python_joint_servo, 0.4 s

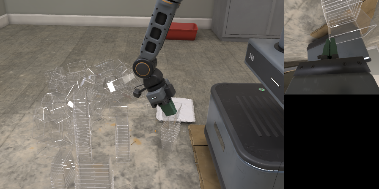R joints 19 77 85 -6 47 9, 392 -127 183, -49 8 -87, -36 -93 12, 0. Torso joints 54. Camera 491 752 681, 0 -90 -44, -100 -1 2
arm.servo_j([0.333, 1.349, 1.487, -0.101, 0.822, 0.151])
arm.gripper.move(0.000)
torso.move(0.054)

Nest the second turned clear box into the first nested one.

arm.servo_j([0.333, 1.434, 1.407, -0.098, 0.825, 0.148])
